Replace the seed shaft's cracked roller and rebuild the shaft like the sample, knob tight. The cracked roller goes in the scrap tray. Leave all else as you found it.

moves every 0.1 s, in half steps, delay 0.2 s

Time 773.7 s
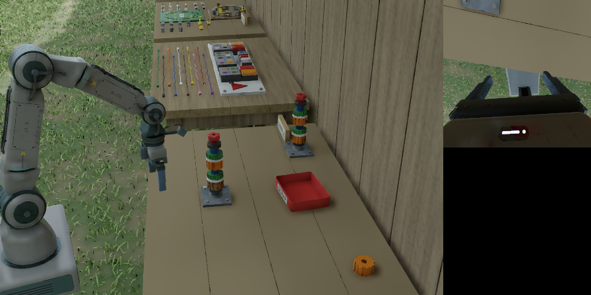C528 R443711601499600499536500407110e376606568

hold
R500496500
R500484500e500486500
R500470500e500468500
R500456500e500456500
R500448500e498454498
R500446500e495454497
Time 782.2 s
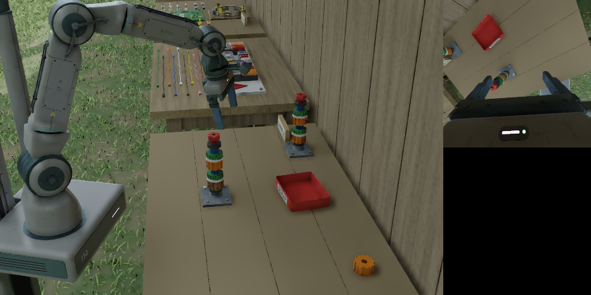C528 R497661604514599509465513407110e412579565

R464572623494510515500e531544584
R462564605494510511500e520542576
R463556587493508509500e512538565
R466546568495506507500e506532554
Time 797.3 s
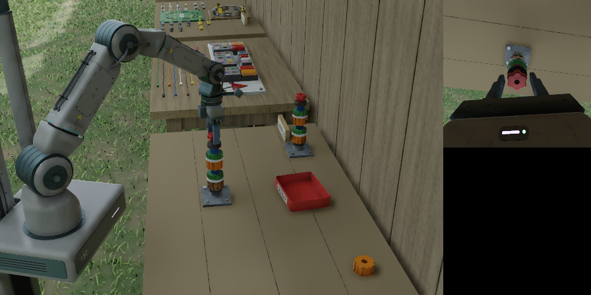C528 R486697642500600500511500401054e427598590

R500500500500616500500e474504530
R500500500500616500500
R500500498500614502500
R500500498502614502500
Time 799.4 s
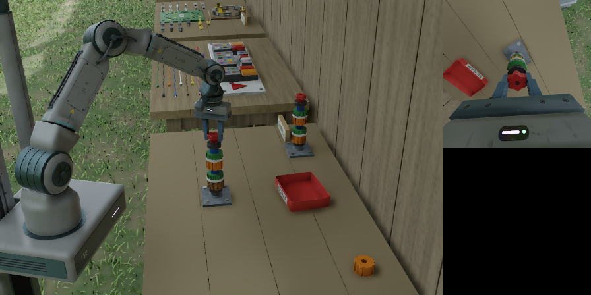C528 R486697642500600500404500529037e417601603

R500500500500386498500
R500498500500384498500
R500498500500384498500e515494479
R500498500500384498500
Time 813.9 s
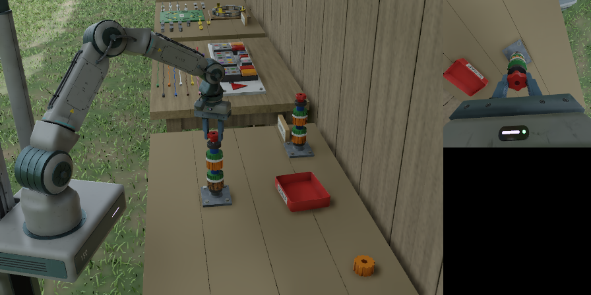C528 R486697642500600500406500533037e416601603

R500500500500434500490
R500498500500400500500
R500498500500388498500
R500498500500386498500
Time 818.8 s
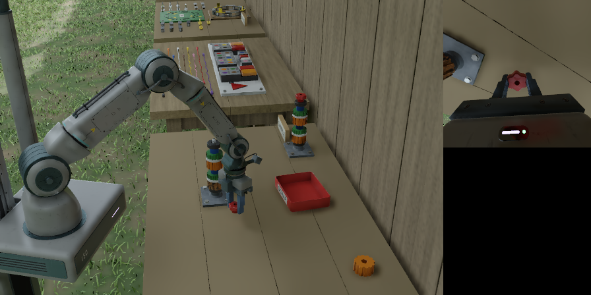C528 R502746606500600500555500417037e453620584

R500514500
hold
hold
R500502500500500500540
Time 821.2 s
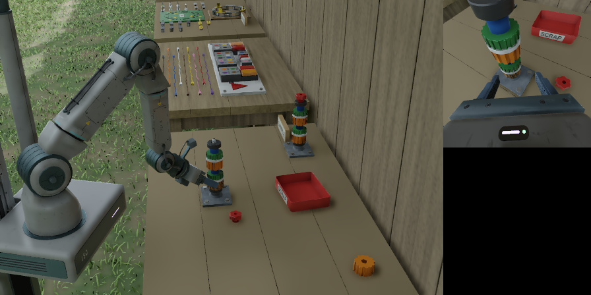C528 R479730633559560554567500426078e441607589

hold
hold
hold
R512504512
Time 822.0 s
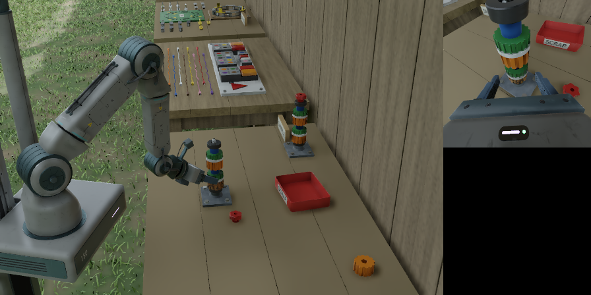C528 R482731638560557556568500427078e442610591

R528504526
R515500516
R505500505
hold
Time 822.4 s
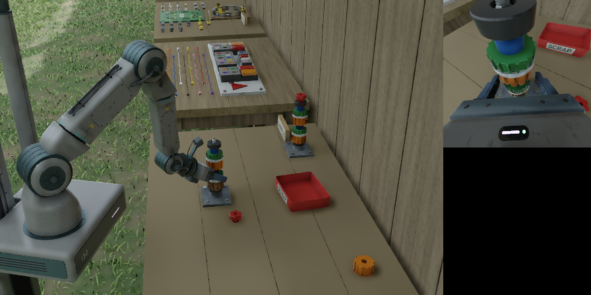C528 R488732644560557556568500427078e443613592

hold
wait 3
R500500500500500502460
R500500500500500502460
R500498500500500500460
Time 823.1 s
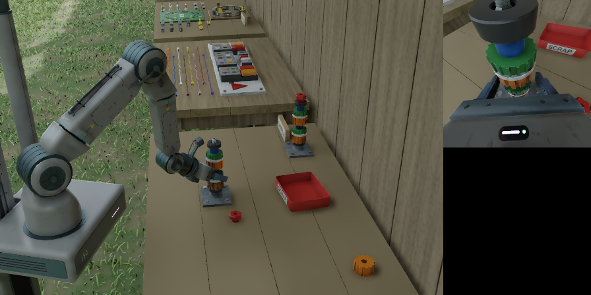C528 R488732644560557556568500427074e443613592

R500498498500500500490
R500492498500500500490
R500480498500500500490
R500462500
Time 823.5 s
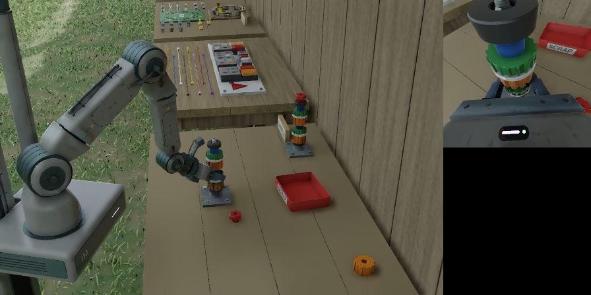C528 R488732644560558556568501427056e443612592

R500444500
R500432498
R500426498
R500422498
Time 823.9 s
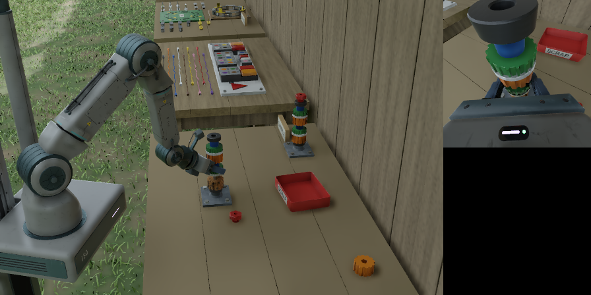C528 R488722644560558556568500427056e438605588

R500422498
R500422500
R500424500
R500426500
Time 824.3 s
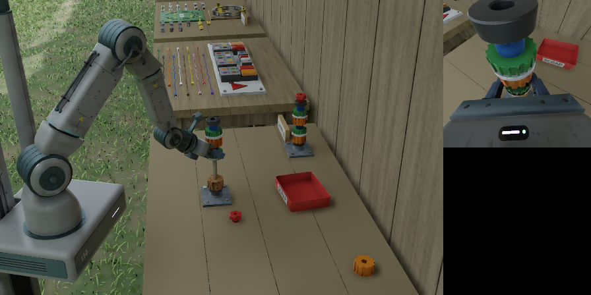C528 R488707644560558556568500427056e430594581

R500430498
R500440500
R500456500
R500472500
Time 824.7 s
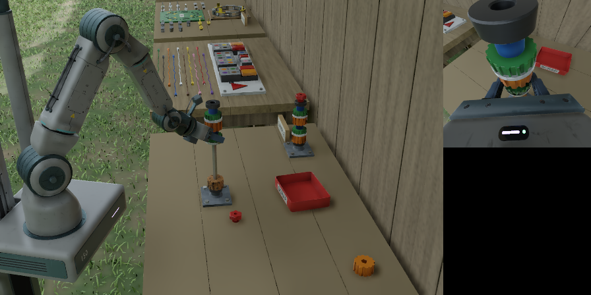C528 R488693644560558556568500427056e421586575

hold
hold
hold
hold
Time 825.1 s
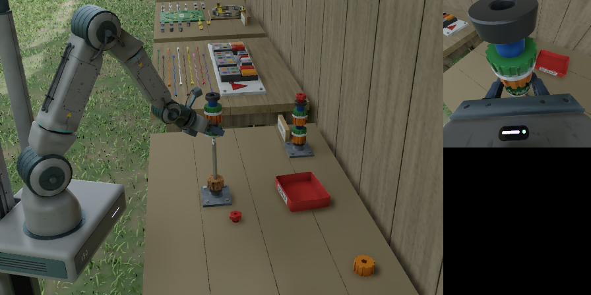C528 R488690644560558556568500427056e419584573

hold
R489502508500498498500
R477506520500494498500
R459510535500490500500
R449514546500486500500
R436518557502484500500
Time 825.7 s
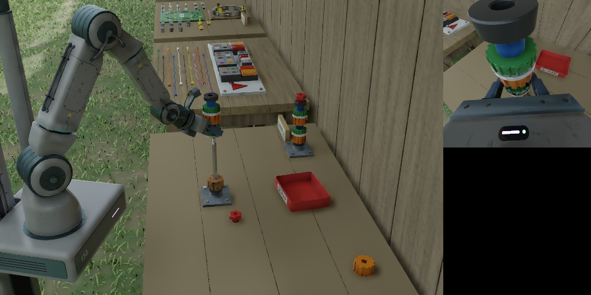C528 R485691646559557557570500428056e419585575

R427522564502482500500
R425532564500480500500
R431542561500480500500
R440558554500484500500
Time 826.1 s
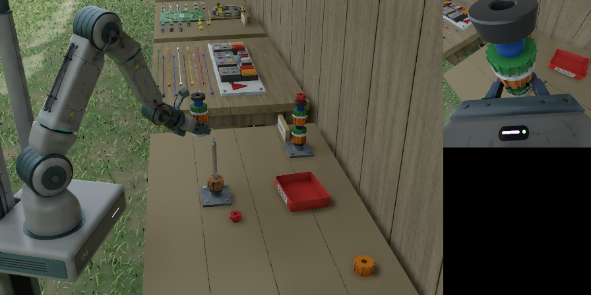C528 R472695658552557564577500437056e419588581

R448568544500486500500
R461582532500490500500
R475590520502494500500
R485596510
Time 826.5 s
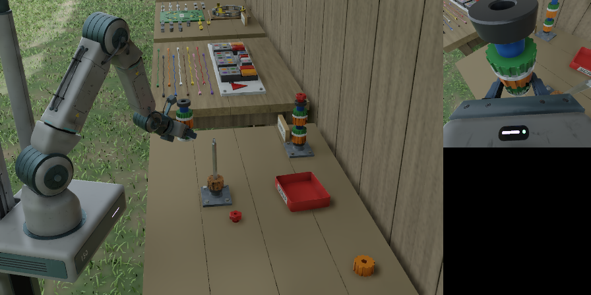C528 R460708669544558569584500446056e423597593

R495598505500498500500
R498598500
R500596498
R500588498
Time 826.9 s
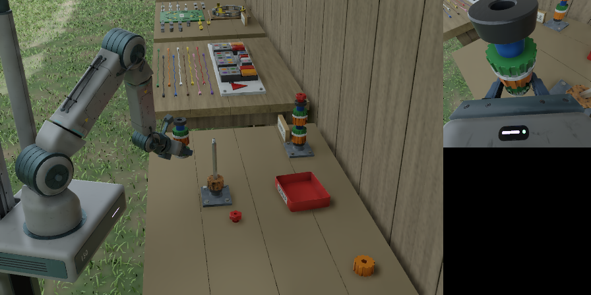C528 R458728671543557570585500448056e432612604

R500578498
R500560498
R500542498
R498526498
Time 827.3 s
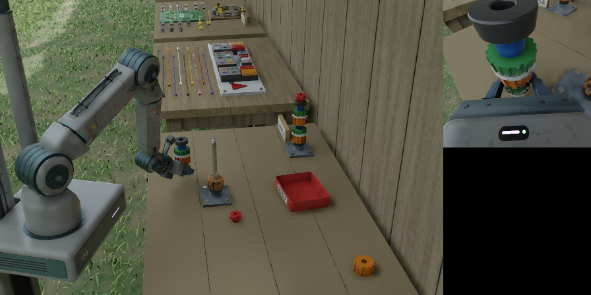C528 R458745671543557570585500448056e437627610

R498516498
R498508500
R500502498
R500500498
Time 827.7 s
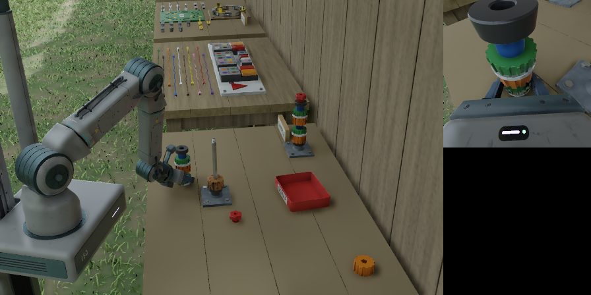C528 R458751671543557570585500448056e439631612

hold
hold
R500502500500500500524
hold
hold
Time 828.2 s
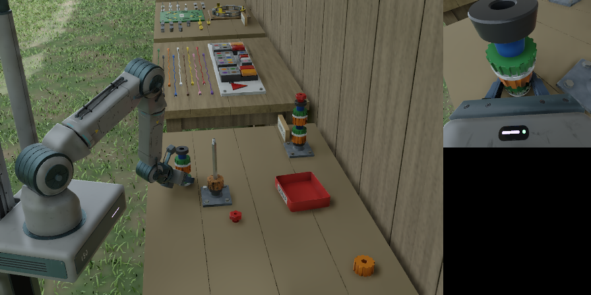C528 R458751671543557570585500448067e439631612

hold
R495496491
R486490474
R474482449
R464474425500502500500e492468487
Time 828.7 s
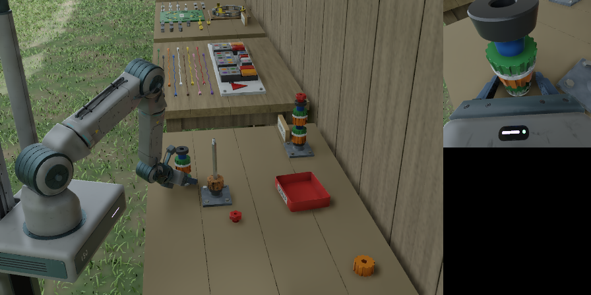C528 R457751670543557570585500448080e439631611

R484468409496508503500
R524468407493516505500
R565468413491522507500
R584472418489526508500
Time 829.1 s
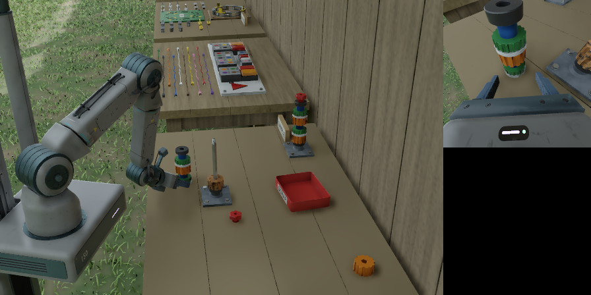C528 R453745655544559568584500445080e439623606

R592472427487526510500
R598476442489524510500
R597486475493520507500
R588502517495510505500
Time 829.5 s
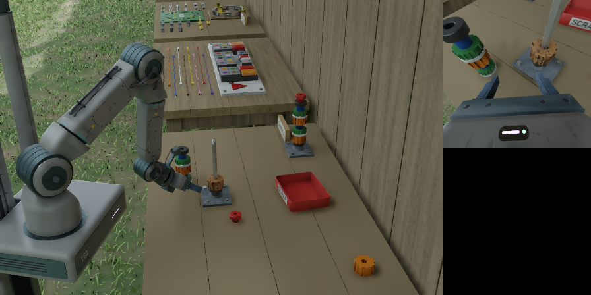C528 R470740639551567554573500431080e441612594

R568508544
R549506541
R528502524
R512500510
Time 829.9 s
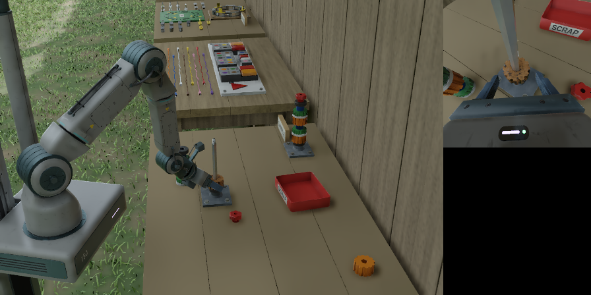C528 R486740642552570549568500427080e444614593

hold
R498500500500502500500
hold
hold
